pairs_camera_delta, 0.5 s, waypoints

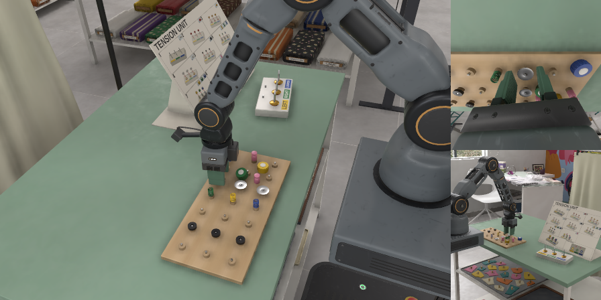R -16 57 971, 4 77 63, 19 -63 76, 38. Base. Camera 701, -4 -77 -63

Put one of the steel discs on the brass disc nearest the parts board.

position x=+1 y=+9 z=+6 rotation rx=-0.1 ry=-0.1 rz=+0.2 grip=-15 | base forward=-1 left=+0 turn_left=+0.0
